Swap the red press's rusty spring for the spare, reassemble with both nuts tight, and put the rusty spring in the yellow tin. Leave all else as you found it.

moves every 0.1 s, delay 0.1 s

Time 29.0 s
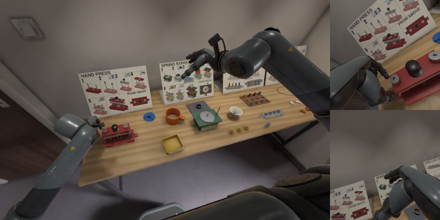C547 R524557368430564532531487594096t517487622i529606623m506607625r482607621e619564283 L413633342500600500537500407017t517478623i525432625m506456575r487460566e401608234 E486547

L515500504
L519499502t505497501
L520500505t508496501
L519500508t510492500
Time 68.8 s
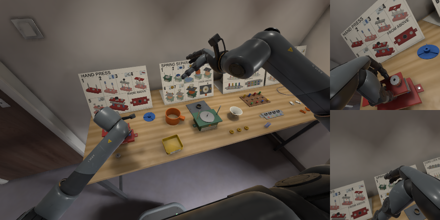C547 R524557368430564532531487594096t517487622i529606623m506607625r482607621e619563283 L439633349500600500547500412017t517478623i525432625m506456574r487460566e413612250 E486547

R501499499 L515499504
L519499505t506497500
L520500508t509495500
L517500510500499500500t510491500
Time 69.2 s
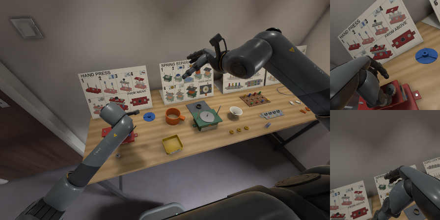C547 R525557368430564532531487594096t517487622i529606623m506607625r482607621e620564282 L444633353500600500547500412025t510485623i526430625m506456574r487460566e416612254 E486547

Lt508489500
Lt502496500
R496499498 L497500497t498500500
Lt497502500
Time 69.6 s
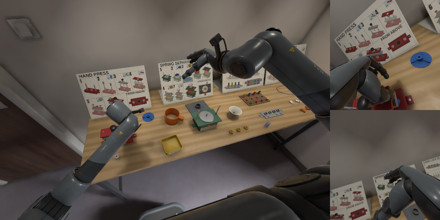C547 R524558368430564531531488594096t517487622i529606623m506607625r482607621e618563281 L447633354500600500548500412016t520476624i526430625m506456574r487460566e417611255 E486547

R499500500 L499499499500499500500
L500500501
Lt498501500
L500500497t499501500
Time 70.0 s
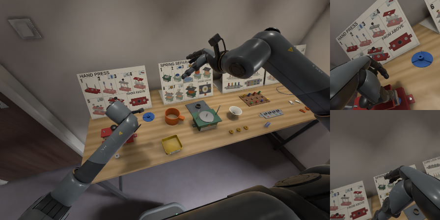C547 R524557368430564531531488594096t517487622i529606623m506607625r482607621e618563282 L447633354500600500549500413018t518477624i526430625m506456574r487460566e418611256 E486547

R500499498 L503499481
L505500468
L501500476
L493500490
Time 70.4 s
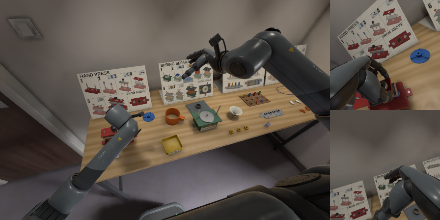C547 R524557368430564531531488594096t517487622i529606623m506607625r482607621e619563282 L448633347500600500549500413019t517478624i526430625m506456574r487460566e417613250 E486547

L487501495499499500500
L484501494i499507499e491498493
L486500492i499509499
L488500493500499500500i499511499
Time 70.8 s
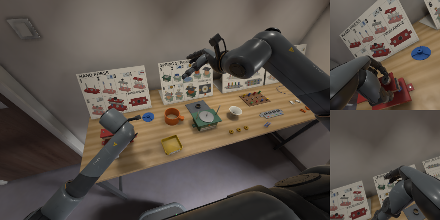C547 R524558368430564531531488594096t517487622i529606623m506607625r482607621e618563281 L444633344500600500549500413022t517478624i526422626m506456574r487460566e414614246 E486547

R500499499 L491500510500499500500i499511499
R502500501 L495500527i499508499
L502500524i500500499
R501501501 L507500511i500496500
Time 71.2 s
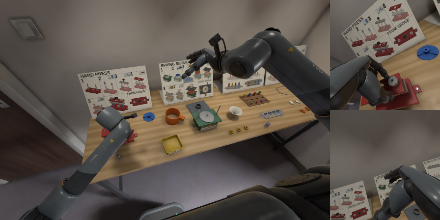C547 R524557368430564532531487594096t517487622i529606623m506607625r482607621e619563282 L441633349500600500550500413017t517478624i525434625m506456574r487460566e414612250 E486547

L511499504t502497500
L513499504501499500500t504493500i500497501
L512500507t504492499
L509501506t503492499
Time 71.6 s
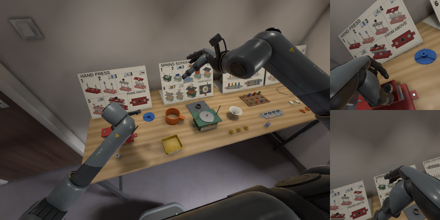C547 R524557368430564532531487594096t517487622i529606623m506607625r482607621e619563282 L444633352500600500550500413023t515483624i526430625m506456574r487460566e417612254 E486547

R499501501 L507500489500499500500t501494499
L506499472t500499500e496506482
L500499476t499502500
L493500489
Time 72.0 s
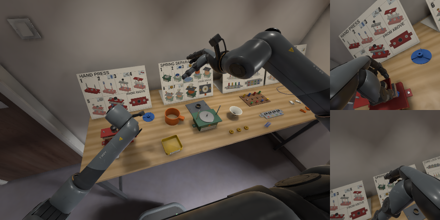C547 R524558368430564531531488594096t517487622i529606623m506607625r482607621e619563281 L448633349500600500551500414016t518475623i526429625m506456574r487460566e417613250 E486547

L488501495t499502500
L486502495499499500500i499507499
R498499499 L487501492i499510498
L490500493i499511498
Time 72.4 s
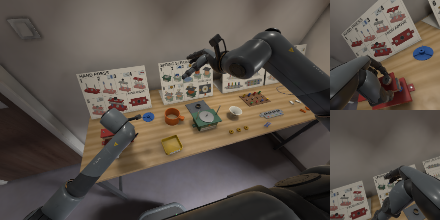C547 R524558368430564531531488594096t517487622i529606623m506607625r482607621e619563281 L444633344500600500551500414021t517477623i526423626m506456574r487460566e415614246 E486547

R501499499 L493500510i499510498
L495500527
L500500524500499500500i500500501
L506500511500499500500i500496501
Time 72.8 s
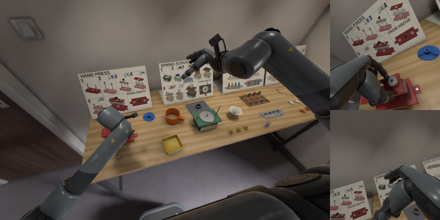C547 R524557368430564532531487594096t517487622i529606623m506607625r482607621e619563282 L441633349500600500552500414016t517478623i525434624m506456574r487460566e415613250 E486547

L511500504
L514500505t505495500i500497500
R502500501 L514500508t506494500
R503501502 L512500507500499500500t506492500
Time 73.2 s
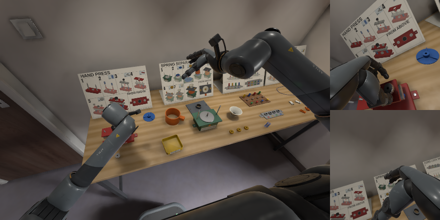C547 R524557368430564532531487594096t517487622i529606623m506607625r482607621e619563282 L444633351500600500552500415023t512483623i526430625m506456574r487460566e418612254 E486547

L509500490t504492500e500502496
R498500499 L506500473500499500500t501497500
L499499476t498501500
L493499488500499500500t498503500
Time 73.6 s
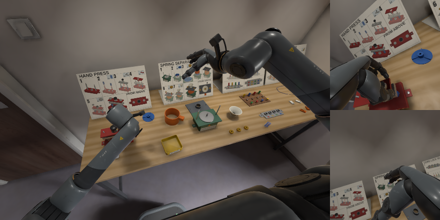C547 R524558368430564531531488594096t517487622i529606623m506607625r482607621e619563281 L448633347500600500553500415016t519475624i526429625m506456574r487460566e418613251 E486547

L488501495
R498500501 L483501494i499506500
L482500490i499508500
L485500491500498500500i499510499
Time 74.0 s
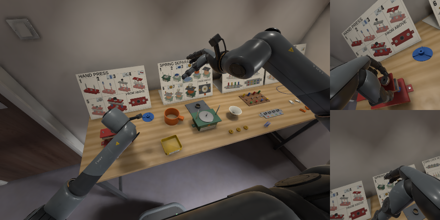C547 R524558368430564531531488594096t517487622i529606623m506607625r482607621e618563281 L445633344500600500553500415022t517478624i526422626m506456574r487460566e415614247 E486547

L489500508i499512498
L494500526i499508498
R504501502 L502501525i500499500
L507501512i500496501
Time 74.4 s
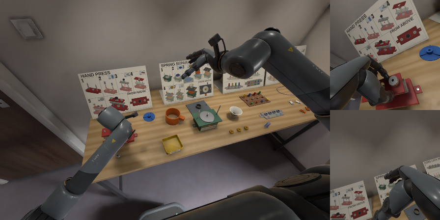C547 R524557368430564532531487594096t517487622i529606623m506607625r482607621e619563283 L441633347500600501555500416017t517478624i525433624m506456574r487460566e416613251 E486547

R500500499 L511500505
L514499505t505494500
L514499508500499500500t507493500i500499500
L511500508t506492500e504497509
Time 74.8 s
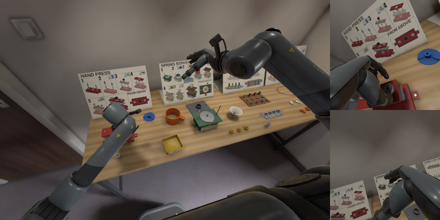C547 R524557368430564532531487594096t517487622i529606623m506607625r482607621e619563282 L445633352500600500554500416024t513483624i526430625m506456574r487460566e418612255 E486547

L506500497t504492499
L501500485500501500500t500498500
R497498498 L494499484501509500500t498501500
L490499490501518500500t498503500
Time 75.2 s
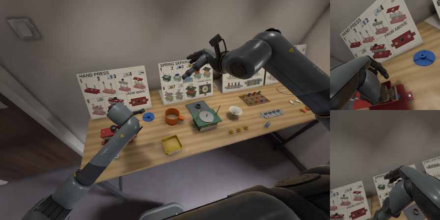C547 R524558368430564531531488594096t517487622i529606623m506607625r482607621e619563281 L447633350500600500555500416016t519475623i526430625m506456574r487460566e418613253 E486547

L492500497500522500500
L496500500500521500500
L500500501500513500500
hold
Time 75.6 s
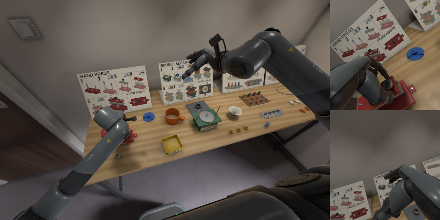C547 R524558368430564531531488594096t517487622i529606623m506607625r482607621e619563282 L444633348500600500528500404019t517478623i526430625m506456574r487460566e410611247 E486547

L500499500500501500500
hold
R500500500
Lt500497500i500503500
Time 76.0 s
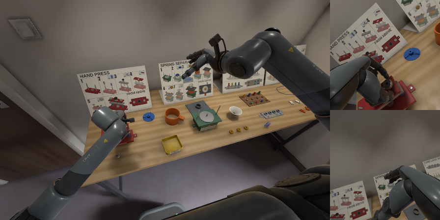C547 R524557368430564531531488594096t517487622i529606623m506607625r482607621e619563282 L444633348500600500523500403019t517478623i526430625m506456574r487460566e409611247 E486547

L499501500t500495500i500505500
Lt500495500i500505500
L499501500500499500500t500496500i500505500
Lt500496500i500501500
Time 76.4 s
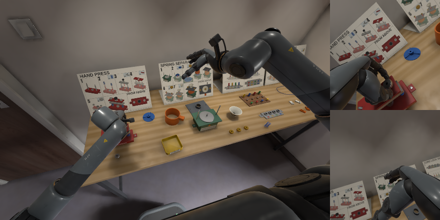C547 R524558368430564531531488594096t517487622i529606623m506607625r482607621e619563282 L444633348500600500523500403012t517474623i525434625m506456574r487460566e409611247 E486547

L500500499500499500500t500501500i500502500
L500500499500499500500t500495499i499507498m500500499r500500499
L500500500500498500500t501489497i499514496m500500497r500500497
L500499500500497500500t501488496i499514495
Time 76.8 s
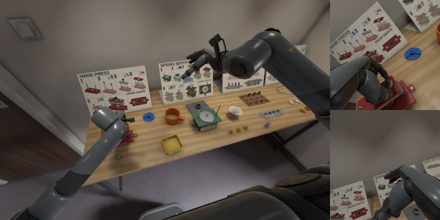C547 R524558368430564531531488594096t517487622i529606623m506607625r482607621e619563282 L444633348500600500525500403011t517473624i525434625m506456574r487460566e409611247 E486547

L500497499500495500500t502488496i499514495m500500497r500500497
L499496499500492500500t502488497m500500497r500500497
L499495499500489500500t503487497i499515495m500500497r500500497
L500496499500488500500m500500497r500500497
